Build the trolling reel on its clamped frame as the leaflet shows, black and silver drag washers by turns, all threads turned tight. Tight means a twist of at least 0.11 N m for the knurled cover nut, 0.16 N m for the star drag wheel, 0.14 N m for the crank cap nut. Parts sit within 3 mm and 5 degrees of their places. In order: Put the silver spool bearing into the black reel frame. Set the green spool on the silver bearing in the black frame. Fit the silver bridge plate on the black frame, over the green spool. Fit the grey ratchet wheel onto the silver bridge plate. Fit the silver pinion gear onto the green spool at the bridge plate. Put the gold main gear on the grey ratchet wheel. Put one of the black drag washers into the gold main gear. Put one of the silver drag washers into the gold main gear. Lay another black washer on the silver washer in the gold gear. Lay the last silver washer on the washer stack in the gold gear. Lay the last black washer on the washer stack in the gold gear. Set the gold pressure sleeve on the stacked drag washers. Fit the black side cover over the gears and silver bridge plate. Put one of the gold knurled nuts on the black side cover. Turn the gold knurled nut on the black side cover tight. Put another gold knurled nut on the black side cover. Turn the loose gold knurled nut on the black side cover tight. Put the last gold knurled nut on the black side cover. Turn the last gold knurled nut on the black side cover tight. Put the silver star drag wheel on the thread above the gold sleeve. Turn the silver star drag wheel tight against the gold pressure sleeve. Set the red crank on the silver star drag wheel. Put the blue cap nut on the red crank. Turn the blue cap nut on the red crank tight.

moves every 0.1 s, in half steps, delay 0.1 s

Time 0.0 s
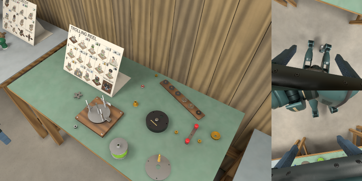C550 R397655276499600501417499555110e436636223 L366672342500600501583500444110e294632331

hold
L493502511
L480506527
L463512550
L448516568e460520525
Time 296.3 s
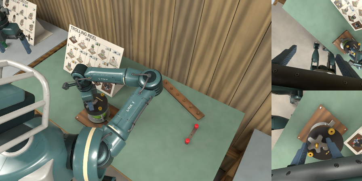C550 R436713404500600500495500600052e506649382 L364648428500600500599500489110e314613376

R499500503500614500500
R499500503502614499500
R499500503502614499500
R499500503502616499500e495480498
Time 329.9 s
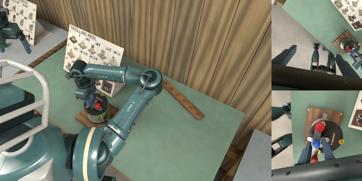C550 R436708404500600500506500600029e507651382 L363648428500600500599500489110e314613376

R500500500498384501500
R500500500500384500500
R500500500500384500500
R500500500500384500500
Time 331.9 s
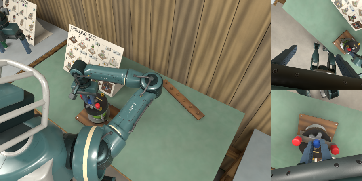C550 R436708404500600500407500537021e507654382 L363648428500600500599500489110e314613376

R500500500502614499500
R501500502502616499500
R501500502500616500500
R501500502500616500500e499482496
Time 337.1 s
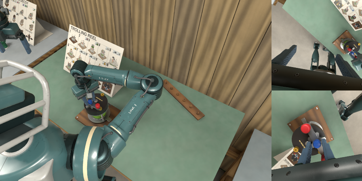C550 R436708404500600500425500434029e507658383 L363648428500600500599500489110e314613376

R500500500500500500500
R500500500
hold
R500500500500508500488
R500500500500548500500
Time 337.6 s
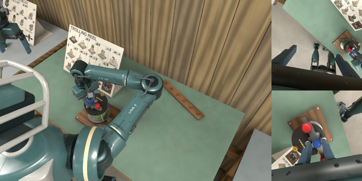C550 R436708404500600500424500435029e507658383 L363648428500600500599500489110e314613376

R500500500500590500500
R501500502500612500500e497486499
R501500502500616500493
R501500502502618499500
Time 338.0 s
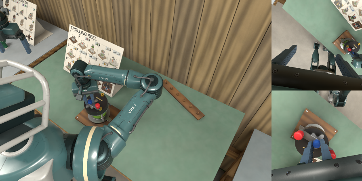C550 R436708404500600500400500502021e507656383 L363648428500600500599500489110e314613376

R501500502502618499504e499482496
R501500502500616500500
R501500502500618500500
R501500502500616500500
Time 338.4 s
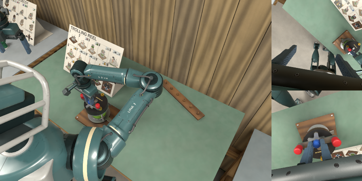C550 R436708404500600500436500577021e507653382 L363648428500600500599500489110e314613376

R501500502500616500500
R501500502501618497500e497482499
R501500502501616497500
R501500502500616500500
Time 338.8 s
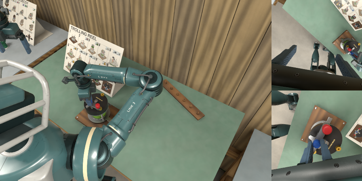C550 R436708404500600500515500599021e507650382 L363648428500600500599500489110e314613376

R501500502500618500500e499484496
R501500502502618499500
R501500502502616499500
R501500502502618499500e496478495
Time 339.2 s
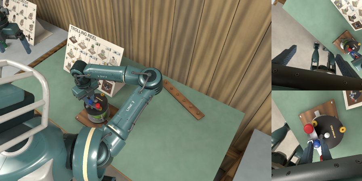C550 R436708404500600500584500554021e507648381 L363648428500600500599500489110e314613376

R501500502502618499500
R501500502502616499500
R501500502499614498500
R501500502499616498500e494478496
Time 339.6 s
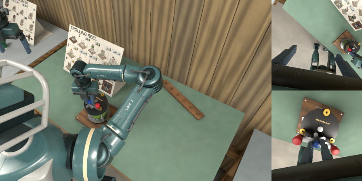C550 R436708404500600500596500472021e506644380 L363648428500600500599500489110e314613376

R501500502502616499500
R501500502502616499500
R503502501502616499500e491474493
R503502501501616497500
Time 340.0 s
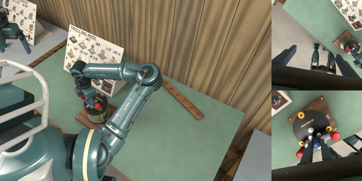C550 R436708404499600500543500410021e505639379 L363648428500600500599500489110e314613376

R503502501499610498500
R503502501500570500500
R503500501500526500500
hold
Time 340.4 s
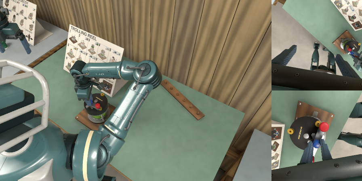C550 R436708404500600500492500400021e504636378 L363648428500600500599500489110e314613376

hold
R503500501500452500510
R503500501500406500508
R500502500500384500500
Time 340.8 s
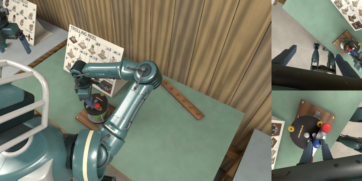C550 R436708404499600500524500403029e505638378 L363648428500600500599500489110e314613376

R500502500499384498500
R498500501500382500500e502516506
R500500500500384500500
R500500500500384500500
